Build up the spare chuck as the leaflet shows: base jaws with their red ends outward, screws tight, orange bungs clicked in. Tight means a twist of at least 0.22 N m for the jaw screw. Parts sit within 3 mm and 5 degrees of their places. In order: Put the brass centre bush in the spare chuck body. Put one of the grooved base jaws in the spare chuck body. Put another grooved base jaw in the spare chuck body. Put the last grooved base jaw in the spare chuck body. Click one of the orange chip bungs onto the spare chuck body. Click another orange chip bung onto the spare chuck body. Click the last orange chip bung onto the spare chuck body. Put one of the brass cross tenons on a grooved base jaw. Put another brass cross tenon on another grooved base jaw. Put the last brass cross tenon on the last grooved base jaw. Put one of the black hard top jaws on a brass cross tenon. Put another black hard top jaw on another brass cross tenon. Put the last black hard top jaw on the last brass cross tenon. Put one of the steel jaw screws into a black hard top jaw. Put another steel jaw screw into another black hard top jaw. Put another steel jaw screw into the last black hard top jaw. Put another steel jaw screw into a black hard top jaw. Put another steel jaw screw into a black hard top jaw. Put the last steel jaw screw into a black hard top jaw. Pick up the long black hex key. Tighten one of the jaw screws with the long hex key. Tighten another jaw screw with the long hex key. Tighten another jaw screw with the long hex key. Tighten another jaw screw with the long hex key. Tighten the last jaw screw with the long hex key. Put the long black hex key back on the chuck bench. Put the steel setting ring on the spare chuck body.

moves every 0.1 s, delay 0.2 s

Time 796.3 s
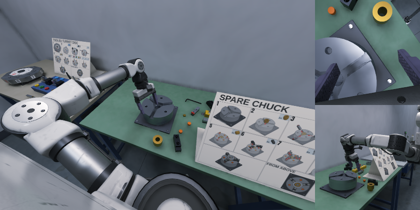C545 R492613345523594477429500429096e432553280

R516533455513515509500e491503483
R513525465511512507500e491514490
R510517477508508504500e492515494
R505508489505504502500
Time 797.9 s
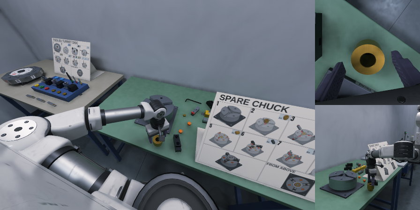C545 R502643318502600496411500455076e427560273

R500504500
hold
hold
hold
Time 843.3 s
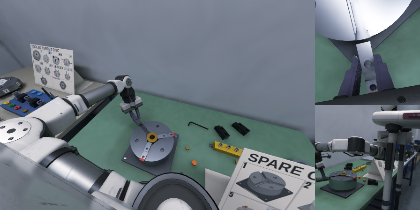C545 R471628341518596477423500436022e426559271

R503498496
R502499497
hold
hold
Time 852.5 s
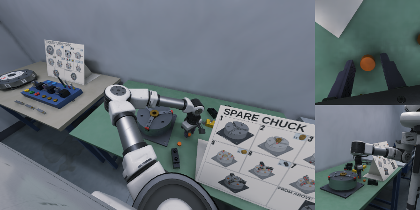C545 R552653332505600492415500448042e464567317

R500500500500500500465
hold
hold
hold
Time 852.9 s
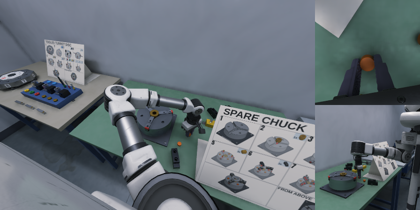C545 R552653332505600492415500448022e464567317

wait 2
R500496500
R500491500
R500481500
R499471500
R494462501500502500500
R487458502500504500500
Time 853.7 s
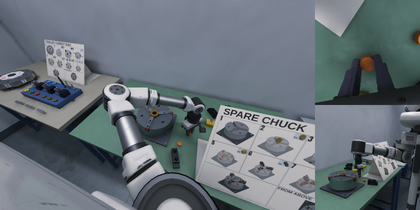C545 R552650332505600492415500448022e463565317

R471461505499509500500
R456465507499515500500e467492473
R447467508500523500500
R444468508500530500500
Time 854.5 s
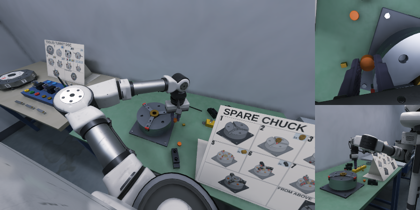C545 R523620336502600491400501491022e443556297

R484502505500509501500
R495501502500503500500
hold
R500500500500500500500
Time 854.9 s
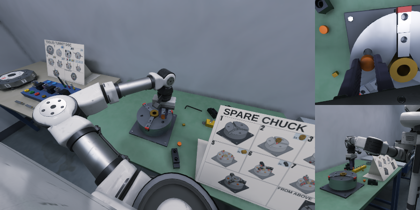C545 R509618339498600491402500522022e437558290

R500502500
R501507500
R501512499
R501515499
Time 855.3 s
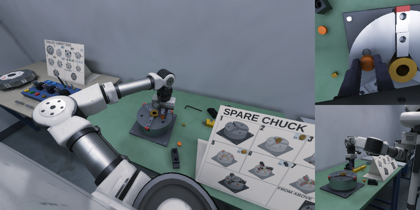C545 R509619339498600491402500522022e436558290

R501515500
R501510500
R500504500
hold
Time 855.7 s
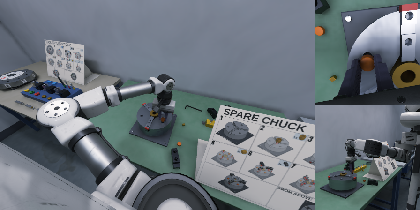C545 R509625339498600491402500522022e436561291

hold
R500500500
R500501500
R500503500
R500505499
R500505499
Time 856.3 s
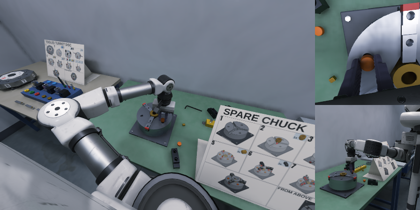C545 R509625339498600491402500522022e436561291

R500505500
R499504500499500501500
hold
hold
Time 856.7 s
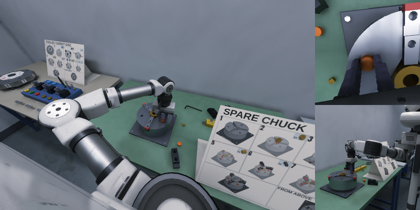C545 R509627339498600491402500522022e436562291

R499505500500500500500
R499508500
R499511500
R499513500
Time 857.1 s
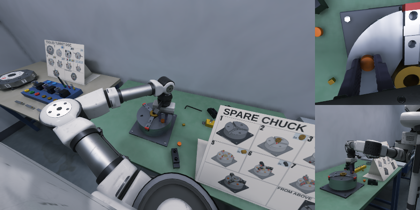C545 R509628339498600491402500522022e436562292

R499512500
hold
hold
R499506500
R499504500
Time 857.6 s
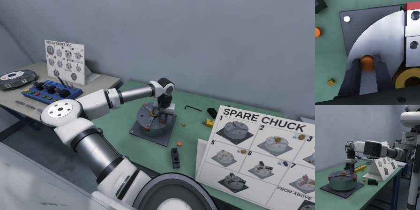C545 R509629339498600491402500522022e436563292

R499502500
R499500500
R499499500
R499498500
hold
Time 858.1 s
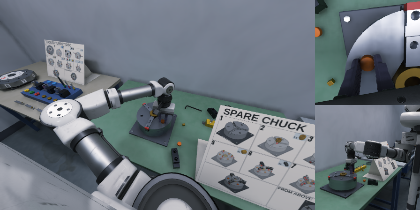C545 R509629338498600490402500522022e436563291

hold
R499498500500500500515
hold
hold
R499498500500500501500
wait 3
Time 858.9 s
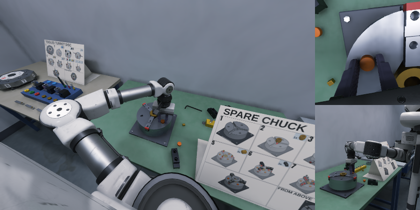C545 R509629338498600490402500522036e436563291

hold
R501493500
R502486498500499500500
R510479490501491500500e500491497
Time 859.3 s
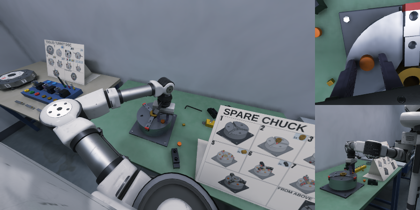C545 R509628338498600490402500522037e436562291

R520479480503481500525
R532491469505471500500
R541509462505465500500
R542529462504467500500
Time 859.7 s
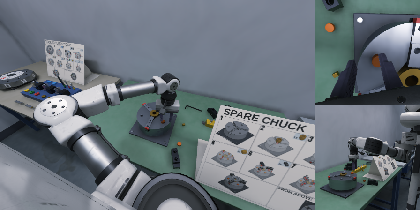C545 R515620333499600493400499504037e437558290

R538541467503474500500
R528538476502483500500
R519528484501490500500
R509515492
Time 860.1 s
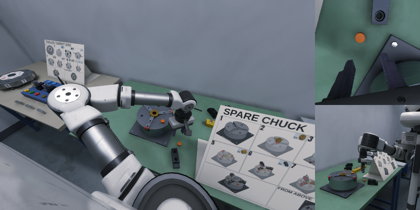C545 R531632318500600499407500463050e443553296

hold
hold
hold
hold
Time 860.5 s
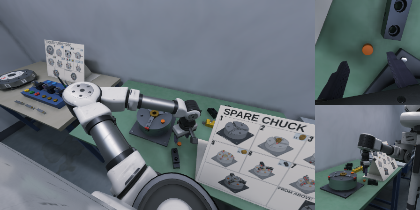C545 R534638316500600500409500458062e448555302

hold
R500508501500500500480
R500516501
R500524501
R500527501
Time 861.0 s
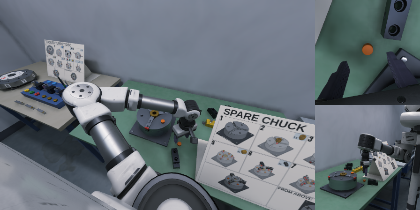C545 R534639316500600500409500458062e448556302

R500526500
R499520500
R500513500
R500509501
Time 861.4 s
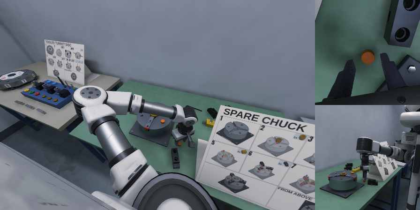C545 R534649316500600499409500458042e449561305

hold
hold
hold
R500500499501500500460
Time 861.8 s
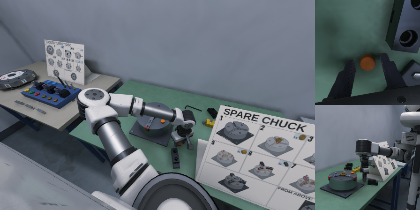C545 R534654316500600499409500458042e449563306

R500500500501500500460
R500500500500500500460
hold
R500500500500500500461
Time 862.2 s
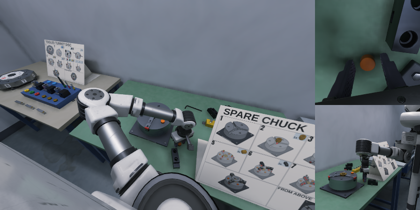C545 R534653316500600500409500458042e449563306

hold
hold
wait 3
R500497500
R500492500
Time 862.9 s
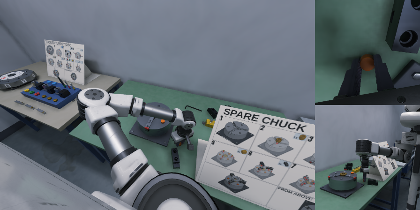C545 R534653316500600500409500458022e449563306

R500482500
R500472500e495487492
R499462504500502500500e494484489
R497456510499505500500
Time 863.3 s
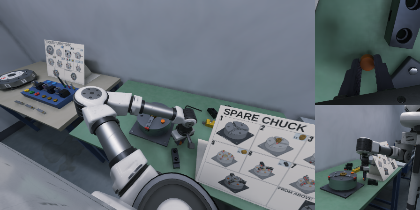C545 R534648316500600500409500458021e449561305

R493456522499512500500
R488459535500520500500
R482463545500529500500
R478467550500535501500
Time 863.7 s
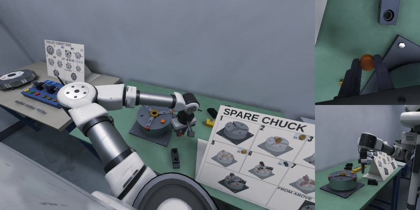C545 R532631322500600500405500469021e446554300

R473475552500537501500
R469483554500536501500
R466491555500531500500
R466498555500526500500
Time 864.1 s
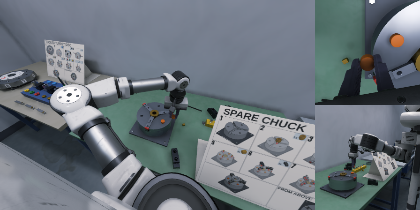C545 R522618343500600500401500517021e444554297

R467504553501521501500
R470507549501517501500
R478513536501512501500
R487518522501507500500
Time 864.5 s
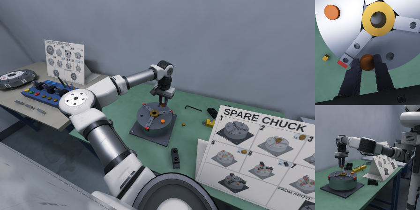C545 R508618365499600499413500550021e444560300

R495517510
R498512503
R500506500
hold
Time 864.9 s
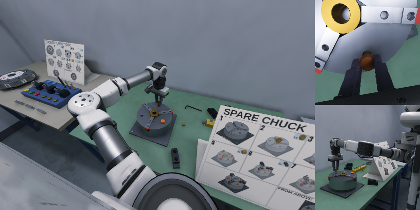C545 R503624373499600500418500557021e445565303

hold
R501502500
R501503500
R500505500
R500506500
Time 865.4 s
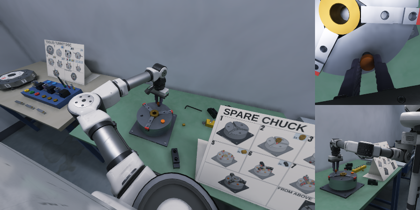C545 R503625373499600500418499557021e445565303

R500506500
R500505500
hold
R500503500499500500500
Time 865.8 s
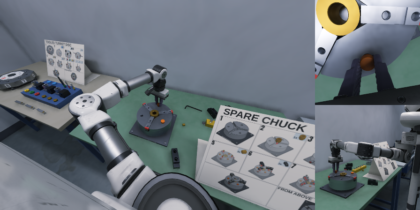C545 R503627373499600500418499557021e445566303

hold
hold
R500506500
R500509500
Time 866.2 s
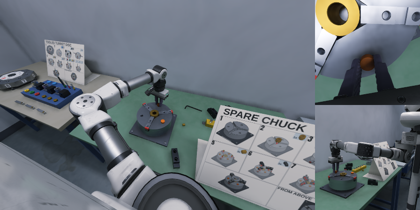C545 R503627373499600500418500557021e445567303

R500512500
R501514500
R501513500
hold
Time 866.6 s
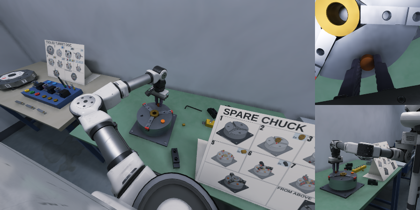C545 R503628373499600500418500557021e445567304

R500510500
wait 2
R500508500
R500506500
R500503500
R500501500
R500500500
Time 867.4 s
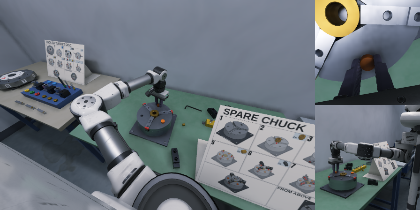C545 R503629373499600500418499557021e445567304

hold
R500499500
hold
hold
R500499500500500500515
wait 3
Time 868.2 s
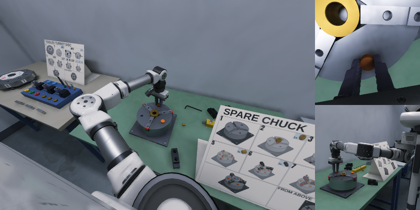C545 R503629373499600499418500557022e445567303

hold
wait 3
R500495500
R501489500
R503480500497501502500
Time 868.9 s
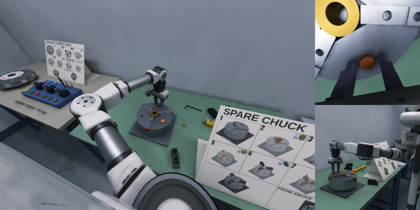C545 R503629373499600499418500557036e445567303

R505474501494502505526
R506470504490504507500
R505471507489506508500
R500477508492505506500
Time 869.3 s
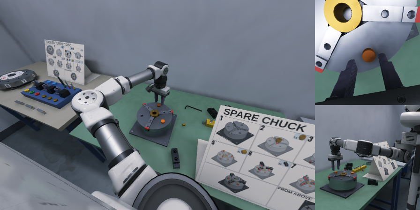C545 R504621373496600496419500558036e449563305

R495484508496504504500
R495492505
R498497502
hold
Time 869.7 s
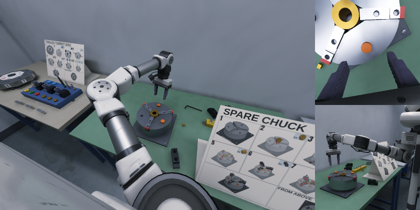C545 R505612376487598485423500564062e458558311

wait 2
B500499500
B500497500
B500494500
B500492500
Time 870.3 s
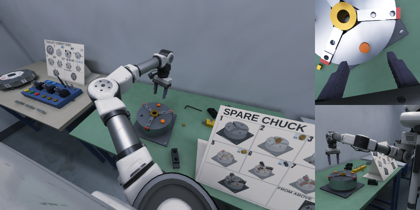C545 R504611376487598485424500564062e459557312

B499490500
B499489500
B499487500
B499485500
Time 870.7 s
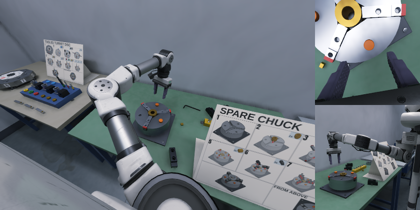C545 R504611376487598485424500564062e458557312

B498483500
B498481500
B498479500
B498477500
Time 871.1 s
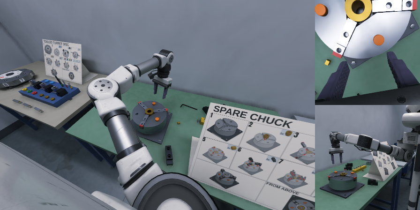C545 R504611376487598485424500564062e458557312

B498476500
B497475500
B497473500
B497471500
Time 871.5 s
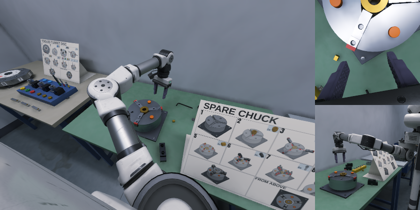C545 R504611376487598485424500564062e457557312

B497469500
B497468500
B497466500
B497465500
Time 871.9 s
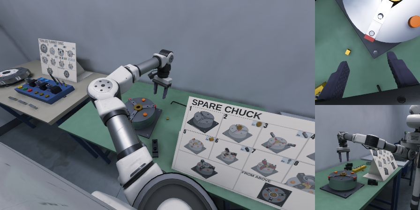C545 R504611376487598485424500564062e457557312

B497464500
B497463500
B496461500
B496460500
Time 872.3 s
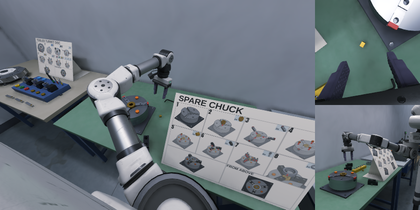C545 R504611376487598485424500564062e457557312

B496459500
B496458500
B496456500
B496456500
